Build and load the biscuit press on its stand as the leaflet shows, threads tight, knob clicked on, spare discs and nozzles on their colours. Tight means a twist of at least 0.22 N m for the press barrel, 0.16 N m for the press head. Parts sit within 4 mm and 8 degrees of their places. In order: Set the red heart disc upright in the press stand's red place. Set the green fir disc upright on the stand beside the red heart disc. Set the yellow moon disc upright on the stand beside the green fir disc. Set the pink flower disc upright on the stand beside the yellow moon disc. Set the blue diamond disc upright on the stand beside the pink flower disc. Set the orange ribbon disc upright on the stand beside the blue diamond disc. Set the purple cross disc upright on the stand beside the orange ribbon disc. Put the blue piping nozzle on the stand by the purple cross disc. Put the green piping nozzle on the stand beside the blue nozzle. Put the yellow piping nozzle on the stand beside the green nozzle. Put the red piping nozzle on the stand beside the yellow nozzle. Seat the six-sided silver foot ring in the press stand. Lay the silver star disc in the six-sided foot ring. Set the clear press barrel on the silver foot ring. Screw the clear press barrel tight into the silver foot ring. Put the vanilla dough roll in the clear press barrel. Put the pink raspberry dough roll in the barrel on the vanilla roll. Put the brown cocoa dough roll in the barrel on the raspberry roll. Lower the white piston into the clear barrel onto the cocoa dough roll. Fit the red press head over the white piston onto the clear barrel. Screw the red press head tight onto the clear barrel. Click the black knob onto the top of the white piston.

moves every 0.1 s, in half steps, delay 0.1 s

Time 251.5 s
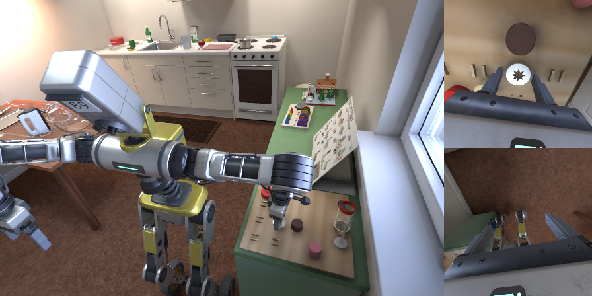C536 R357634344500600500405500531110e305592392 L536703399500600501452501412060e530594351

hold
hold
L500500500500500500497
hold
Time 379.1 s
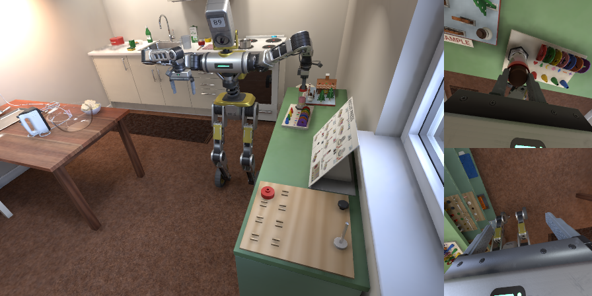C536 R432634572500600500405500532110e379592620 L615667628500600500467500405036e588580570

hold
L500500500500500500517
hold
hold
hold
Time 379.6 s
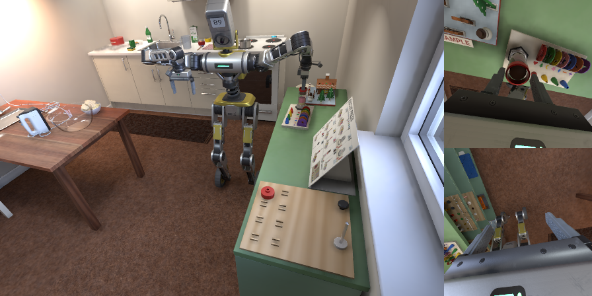C536 R432634572500600500405500532110e379592620 L616667628500600500467500406053e588580570

L500496500
L500488500
L507480496499502498497
L520474489497508495500
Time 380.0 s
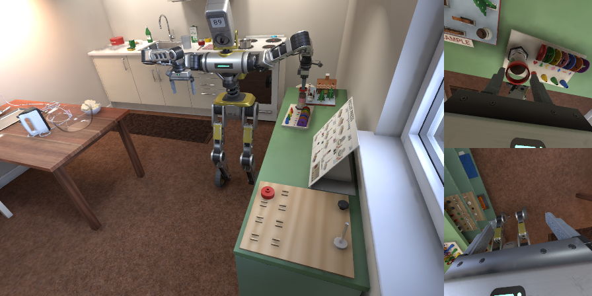C536 R432634572500600500405500532110e379592620 L615666628500600500467500405053e588580569

L536480477495514490497
L556494464490520483500
L569506457490524478497e502492509
L571510456490524478500
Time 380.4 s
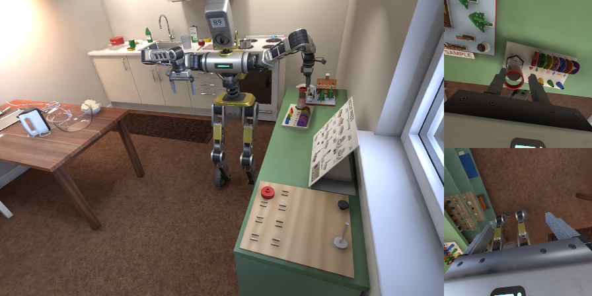C536 R432634572500600500405500532110e379592620 L623662623508600496458499409047e586577570

L561510463490522483497
L543506475493516488500
L523502486496508491497
L509500492
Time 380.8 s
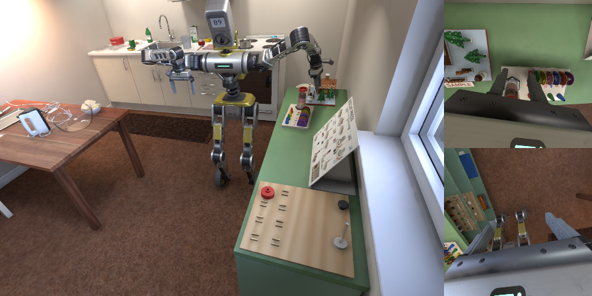C536 R432634572500600500405500532110e379592620 L636664616519597487444499417041e588576572

L502500499498500499497
hold
L500500500500500500497
B501500500
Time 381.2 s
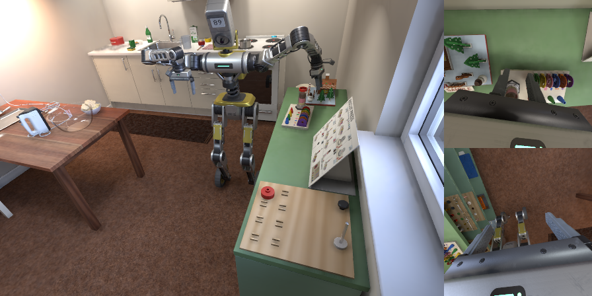C536 R432634572500600500405500532110e379592620 L637664615520597486444499417035e588576573

B504500500
B509500500
B515500500
B520500500
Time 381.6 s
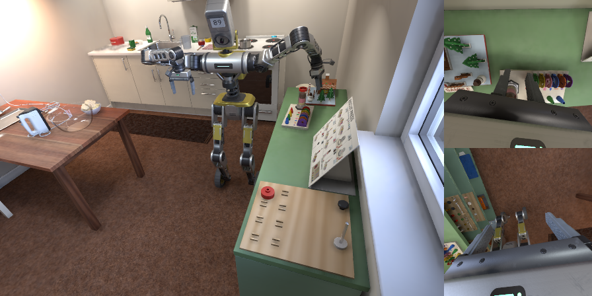C536 R431634571500600500405500532110e379592619 L637664613520597486444500417032e587576571

B525500500
B529500500
B534500500
B538500500
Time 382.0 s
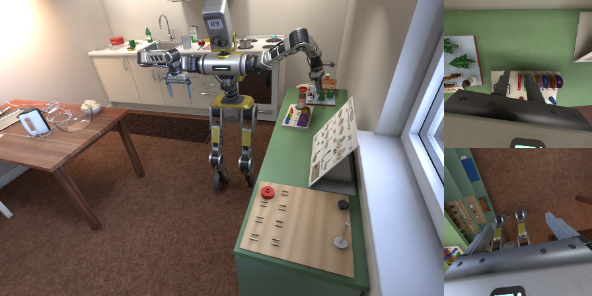C536 R428634561500600500405500532110e376592609 L633664604520597486444500417032e584576561

B543500500
B547500500
B550500500
B554500500
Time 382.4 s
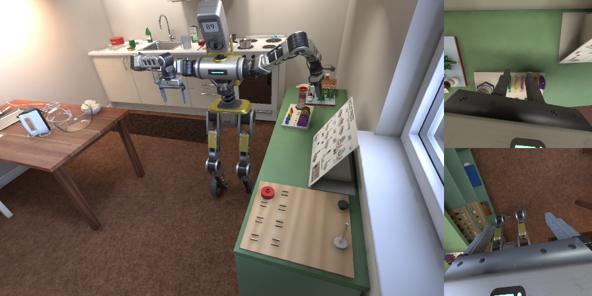C536 R423634546500600500405500532110e370592592 L628664589520597486444500417032e578576544

B557500501
B561500501
B564500500
B566500500
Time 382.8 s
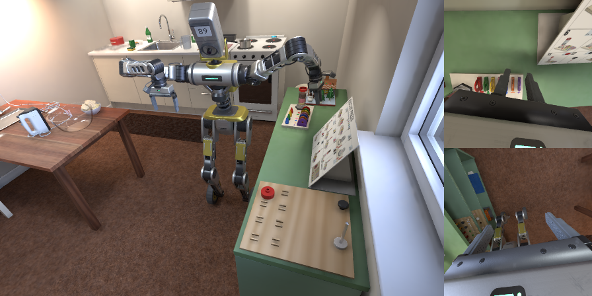C536 R415634520500600500405500531110e362592568 L620664563520597486444500417032e570576521

B568500500
B570500500
B572500500
B573500500
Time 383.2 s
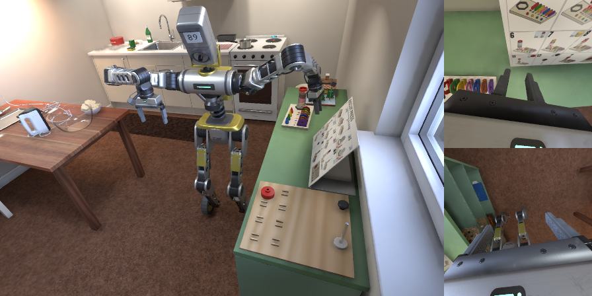C536 R407634496500600500405500532110e353592540 L612664539520597486444500417032e561576493

B575500500
B575500500
B575500501
B575500501
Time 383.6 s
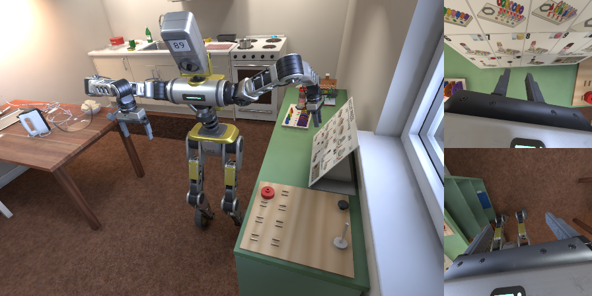C536 R397634466500600500405500532110e343592510 L602664508520597486444500417032e551576462

B575500500
B574500500
B573500500
B572500500
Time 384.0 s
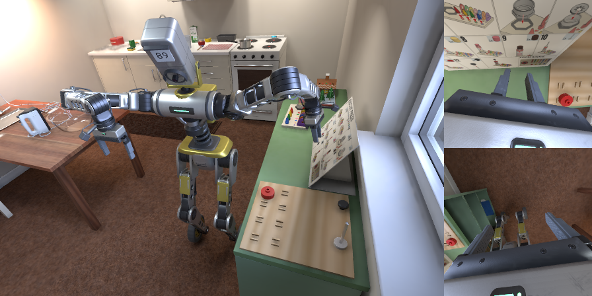C536 R385634431500600500405500531110e333592479 L590664474520597486444500417032e541576431

B570500500
B568500500
B566500500
B563500501
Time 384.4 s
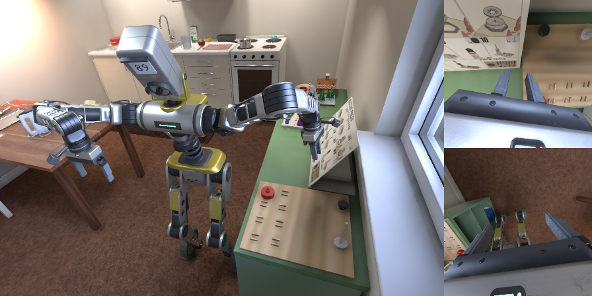C536 R377634405500600500405500531110e323592450 L582664448520597486444500417032e532576402

B560500501
B557500500
B554500500
B550500500
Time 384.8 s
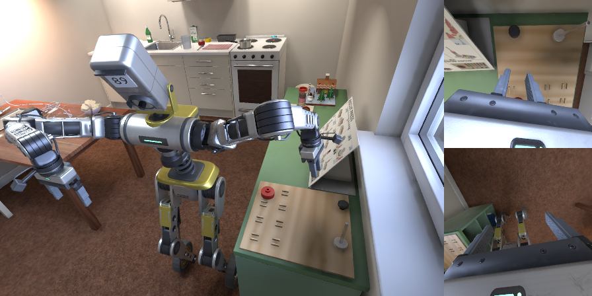C536 R368634377500600500405500531110e315592425 L573664420520597486444500417032e523576377

B546500500
B541500500
B537500500
B533500500
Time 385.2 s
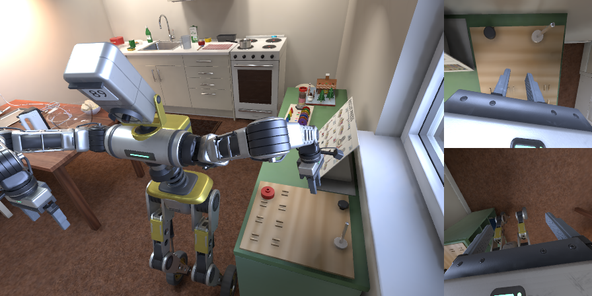C536 R361634357500600500405500531110e309592405 L566664401521597486444500417032e517576358

B528500500
B523500500
B519500500
B514500500
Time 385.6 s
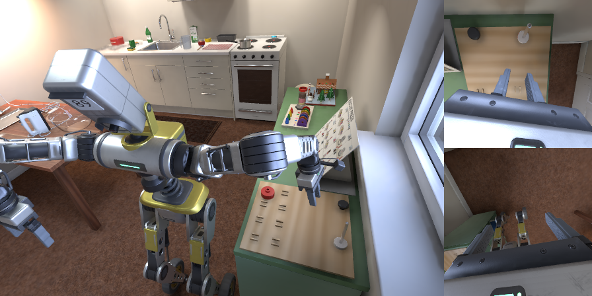C536 R358634346500600500405500531110e305592393 L563664390521597486444500417032e513576346

B509500500
hold
hold
hold
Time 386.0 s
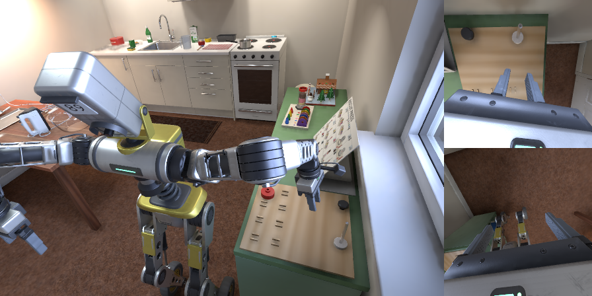C536 R356634341500600500405500531110e304592389 L561664385521597486444500417032e512576342

hold
hold
L509502498499504498500
L522504496495508494500
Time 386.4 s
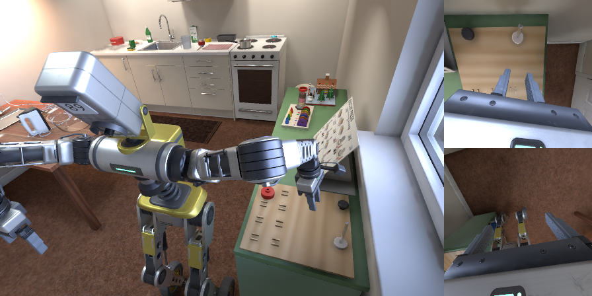C536 R356634342500600500405500531110e304592390 L561664385521597486444500417032e512576342

L542506491491514489500
L556508485487520486500
L563510483486522483500
L561510484486522483500
